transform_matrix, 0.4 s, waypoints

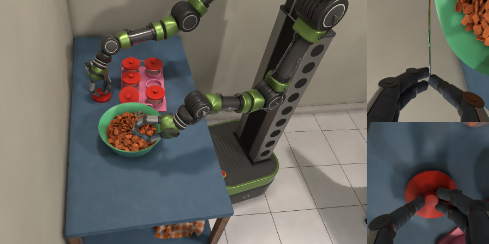R 757 -135 807, 0 0 -100, -87 -50 0, 16, tips 0 -13 145, 12 21 146, -12 18 146. L 696 240 958, 95 -26 -18, -5 43 -90, 0, tips 0 9 144, 12 -5 146, -12 -5 146. Base. Camera 886 944 1839, -31 -59 -75, -93 35 11
right matrix: 0.501 -0.866 0.002 0.757 -0.866 -0.501 0.003 -0.135 -0.002 -0.003 -1.000 0.807; gripper: 0.016; thumb: 0.000 -0.013 0.145; index: 0.012 0.021 0.146; middle: -0.012 0.018 0.146
left matrix: -0.313 -0.047 0.949 0.696 -0.863 0.432 -0.263 0.240 -0.397 -0.901 -0.176 0.958; gripper: 0.000; thumb: 0.000 0.009 0.144; index: 0.012 -0.005 0.146; middle: -0.012 -0.005 0.146
base: 0.000 0.000 0.000

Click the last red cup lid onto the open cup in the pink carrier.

right matrix: 0.500 -0.866 -0.001 0.756 -0.866 -0.500 0.003 -0.135 -0.004 0.000 -1.000 0.806; gripper: 0.000; thumb: 0.000 0.012 0.131; index: 0.012 0.000 0.138; middle: -0.012 -0.004 0.137
left matrix: -0.313 -0.048 0.948 0.696 -0.863 0.431 -0.263 0.240 -0.396 -0.901 -0.176 0.959; thumb: 0.000 -0.016 0.130; index: 0.012 0.017 0.134; middle: -0.012 0.018 0.131
